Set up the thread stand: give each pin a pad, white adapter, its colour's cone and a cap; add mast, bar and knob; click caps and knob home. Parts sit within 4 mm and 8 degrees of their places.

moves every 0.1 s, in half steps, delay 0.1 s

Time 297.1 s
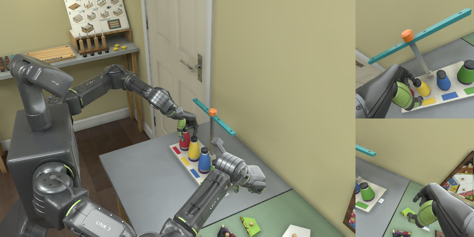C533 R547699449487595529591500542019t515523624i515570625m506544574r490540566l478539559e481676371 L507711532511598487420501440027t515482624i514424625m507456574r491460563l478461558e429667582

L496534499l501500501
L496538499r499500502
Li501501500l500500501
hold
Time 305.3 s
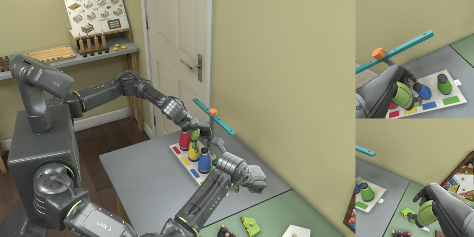C533 R548699449487595529591500542019t515523624i515570625m506544574r490540566l478539559e481676371 L520711515510599486420500440026t514482625i516424627m506457574r490460566l479461559e445666567

L503528507i499500499
L499516502
hold
hold
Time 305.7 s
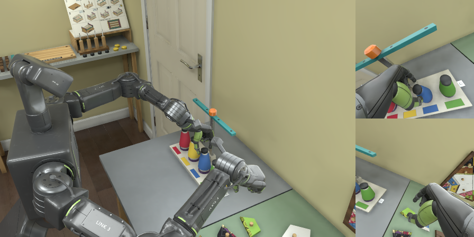C533 R548699449487595529591500542019t515523624i515570625m506544574r490540566l478539559e481676371 L522715517510599486420500440026t514482625i515425625m506457574r490460566l479461559e445668567

hold
hold
L499502502t501488500i500512500
L499506502
Lt500488500i500513500
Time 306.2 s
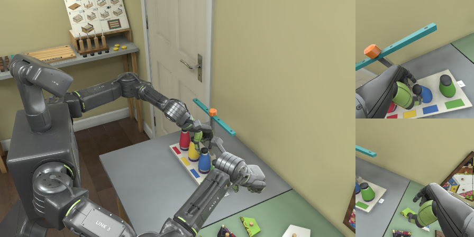C533 R547699449487595529591499542019t515523624i515570625m506544574r490540566l478539559e481676371 L522715517510599486420500440018t515476625i515430626m506457574r490460566l479461559e444668567

Lt500499499i500500499
L498500503t501494498i501504498m500500498r500500498l500500498
Lt501488496i502510496m500500497r500500497l501500497
L498498503m500500497r500500497
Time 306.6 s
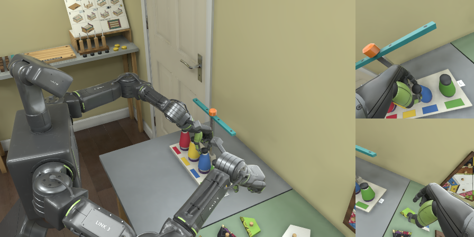C533 R547699449487595529591499542019t515523624i515570625m506544574r490540566l478539559e481676371 L522716517510599486420500440013t515474624i516435625m506456573r490460565l478461558e445669567

L499494502t501485496i501512497m500500497r500500497l501499497
Lm500500497r500500497
Lm500500497r500500497l500500498
Lm500500497r500500497l500500498
